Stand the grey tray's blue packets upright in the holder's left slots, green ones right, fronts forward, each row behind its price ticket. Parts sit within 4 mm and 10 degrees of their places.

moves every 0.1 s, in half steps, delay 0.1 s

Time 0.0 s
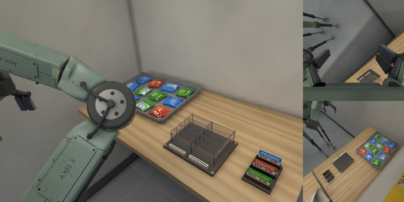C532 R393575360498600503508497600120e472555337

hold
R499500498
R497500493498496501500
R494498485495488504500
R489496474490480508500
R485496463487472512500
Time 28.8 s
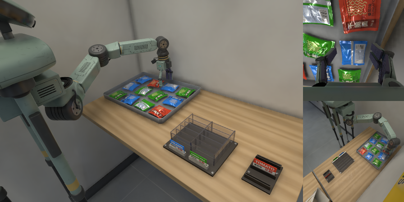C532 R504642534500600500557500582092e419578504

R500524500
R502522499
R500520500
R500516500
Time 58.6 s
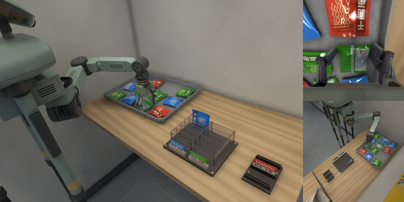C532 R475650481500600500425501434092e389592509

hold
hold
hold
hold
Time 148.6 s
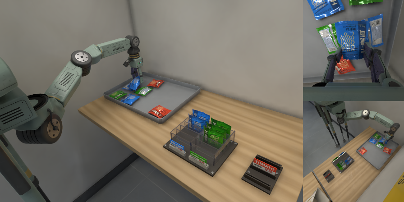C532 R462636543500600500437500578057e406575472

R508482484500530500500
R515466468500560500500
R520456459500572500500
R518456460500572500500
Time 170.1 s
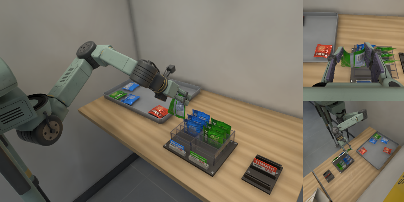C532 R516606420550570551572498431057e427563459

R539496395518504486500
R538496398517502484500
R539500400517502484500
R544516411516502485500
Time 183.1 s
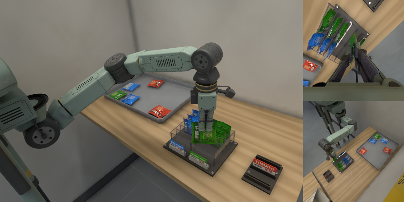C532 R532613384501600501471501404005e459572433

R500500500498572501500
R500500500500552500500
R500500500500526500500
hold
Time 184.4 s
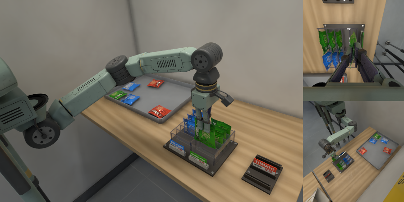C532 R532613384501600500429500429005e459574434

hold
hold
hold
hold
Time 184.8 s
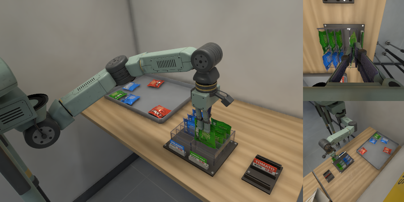C532 R532613384501600500430500429005e459574434

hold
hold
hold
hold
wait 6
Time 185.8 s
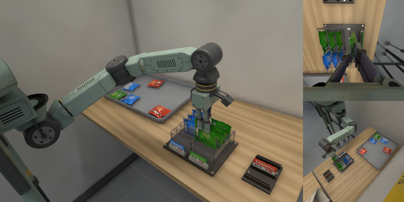C532 R532613384501600500430500429005e459574434

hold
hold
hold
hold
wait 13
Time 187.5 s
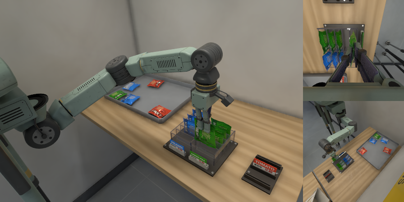C532 R532613384501600500430500429005e459574434

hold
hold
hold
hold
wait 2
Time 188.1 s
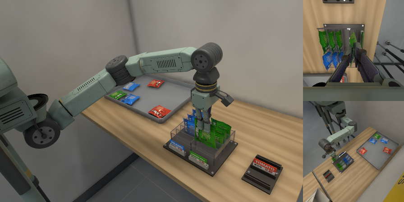C532 R532613384501600500430500429005e459574434

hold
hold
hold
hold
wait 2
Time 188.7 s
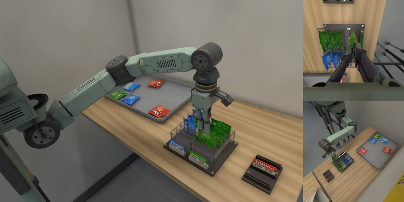C532 R532613384501600500430500429005e459574434

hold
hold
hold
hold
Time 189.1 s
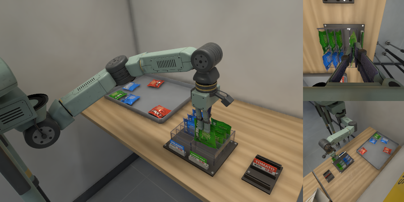C532 R532613384501600500430500429005e459574434

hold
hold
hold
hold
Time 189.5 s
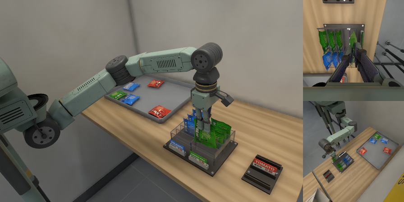C532 R532613384501600500430500429005e459574434

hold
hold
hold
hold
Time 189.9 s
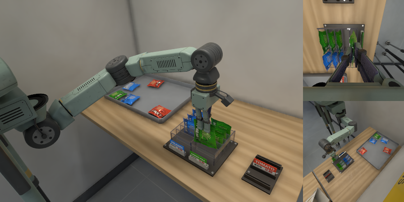C532 R532613384501600500430500429005e459574434

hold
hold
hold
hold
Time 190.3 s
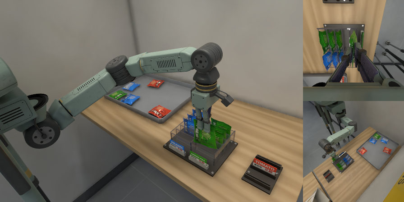C532 R532613384501600500430500429005e459574434

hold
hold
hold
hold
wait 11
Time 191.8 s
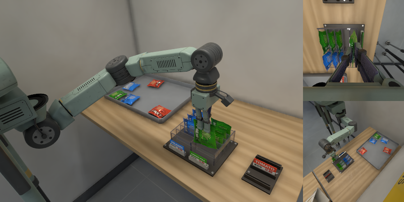C532 R532613384501600500430500429005e459574434

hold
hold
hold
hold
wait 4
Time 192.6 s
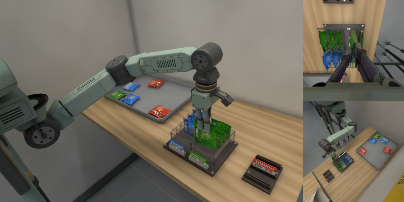C532 R532613384501600500430500429005e459574434

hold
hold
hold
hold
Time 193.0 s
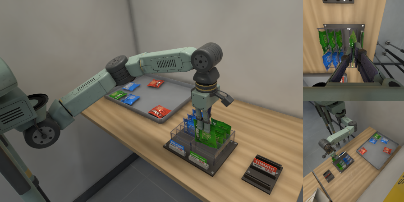C532 R532613384501600500430500429005e459574434

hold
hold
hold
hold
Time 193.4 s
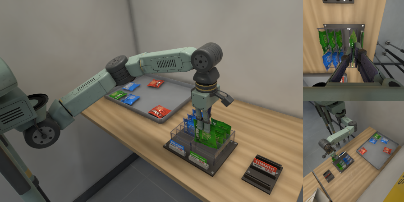C532 R532613384501600500430500429005e459574434

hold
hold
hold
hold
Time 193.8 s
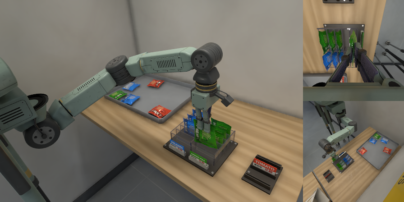C532 R532613384501600500430500429005e459574434

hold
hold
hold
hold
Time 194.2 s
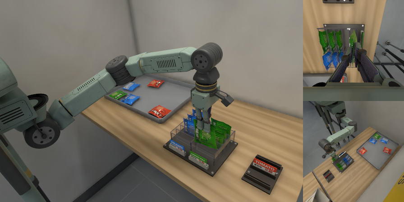C532 R532613384501600500430500429005e459574434

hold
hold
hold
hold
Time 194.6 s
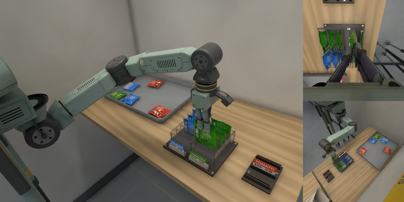C532 R532613384501600500430500429005e459574434

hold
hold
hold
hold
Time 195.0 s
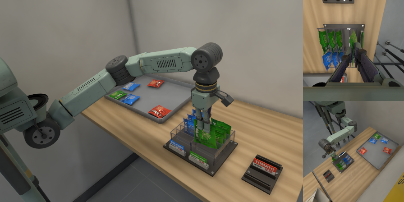C532 R532613384501600500430500429005e459574434

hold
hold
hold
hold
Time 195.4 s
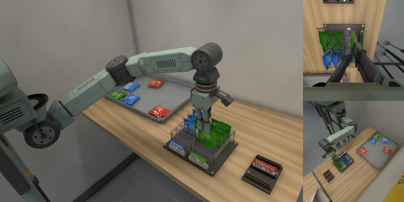C532 R532613384501600500430500429005e459574434

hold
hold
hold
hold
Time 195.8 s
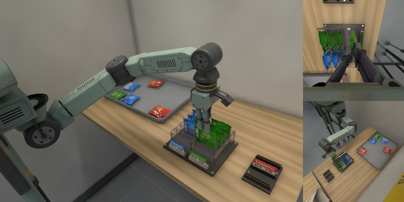C532 R532613384501600500430500429005e459574434

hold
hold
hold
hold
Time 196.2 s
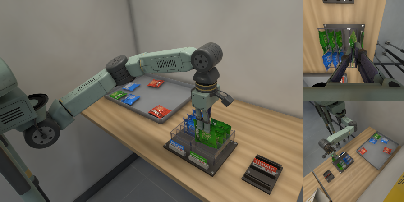C532 R532613384501600500430500429005e459574434

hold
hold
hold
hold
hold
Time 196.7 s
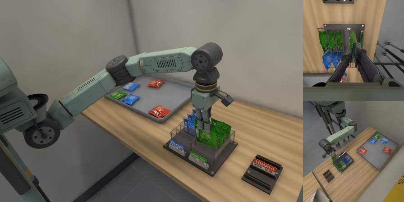C532 R532613384501600500430500429005e459574434

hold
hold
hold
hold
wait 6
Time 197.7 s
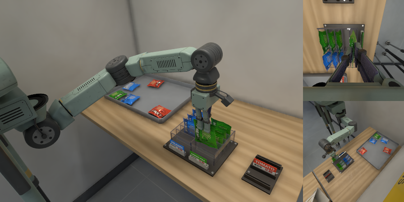C532 R532613384501600500430500429005e459574434

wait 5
R503500503
R521502520503500497500
R534508536506500493500
R527524528505500496500
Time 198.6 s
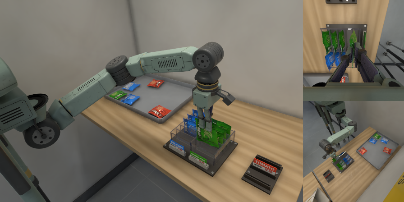C532 R536613387503600502429503429005e459574433

R512540513
R502548499498500501500
R497550499497500503500
R500546500495500504500
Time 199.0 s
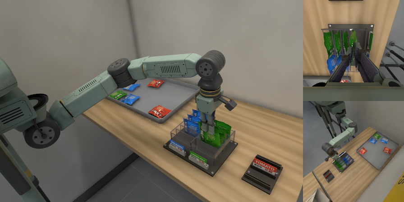C532 R537623389502600502430503429005e460578435

R503544501495500504500
R503530503497500503500
R501520502
hold
